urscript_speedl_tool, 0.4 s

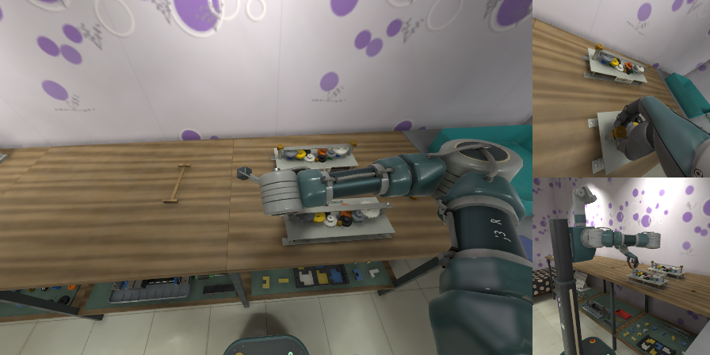R 70 479 313, -1 100 1, 57 -1 82, 16, tips 8 32 123, 24 59 124, 8 66 125, -10 43 56, -22 42 51. Base. Camera 589, 0 75 67, 100 0 0

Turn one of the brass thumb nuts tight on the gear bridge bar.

speedl(in_tool([-0.002, 0.000, 0.002, 0.01, 0.02, 0.22]), a=5)
rq_move(254)
set_thumb([0.008, 0.003, -0.001])
set_index([0.002, 0.003, 0.001])
set_middle([0.000, 0.000, 0.000])
set_ring([0.000, 0.000, 0.000])
set_little([0.000, 0.000, 0.000])
set_base([0.000, 0.000, 0.000])
